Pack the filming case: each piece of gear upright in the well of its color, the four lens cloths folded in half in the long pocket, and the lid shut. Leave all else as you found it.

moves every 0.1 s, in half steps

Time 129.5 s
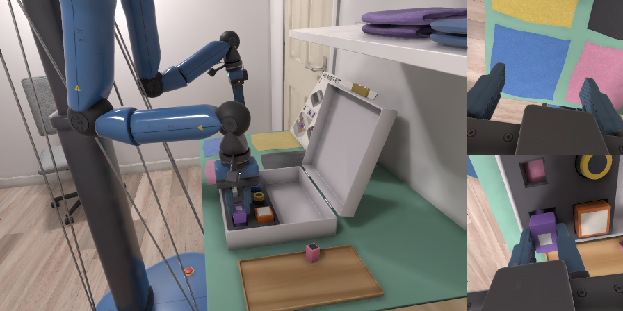C526 R494611398500600500599500511029e415550412 L500584541511599501511500401094e424554513

R500510500
R500510500
R500510500
R500510500
R500510500
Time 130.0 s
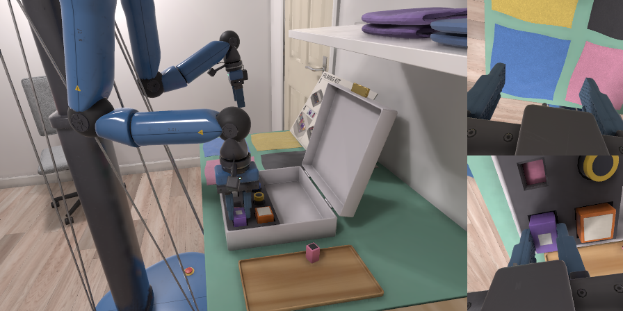C526 R494615398500600500599500511029e416550412 L500584541511599501511500401094e424554513

R500510500
R500510500
R500508500
R500506500
R500506500
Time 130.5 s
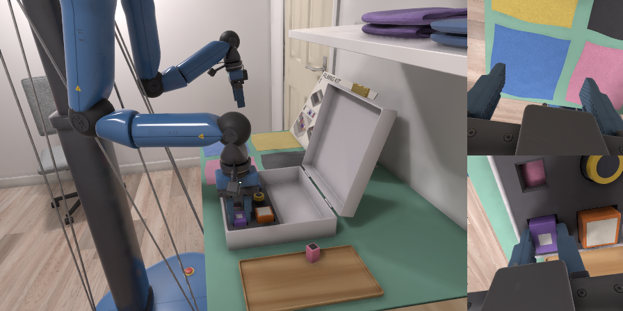C526 R494617398500600500599500511029e416550412 L500584541511599501511500401094e424553513

R500500500
hold
hold
hold
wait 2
R500500500500500500512
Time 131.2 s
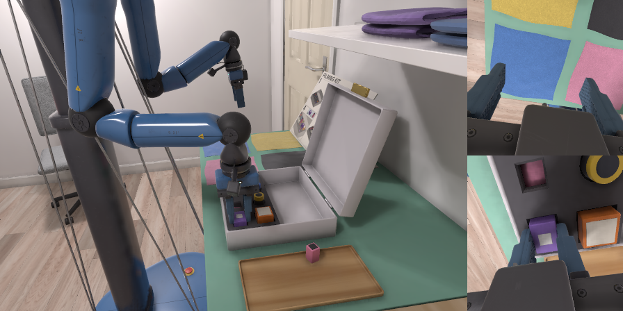C526 R494617398500600500599500511029e416550412 L500584541511599501511500401094e424554513

hold
hold
hold
hold
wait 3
R500490498
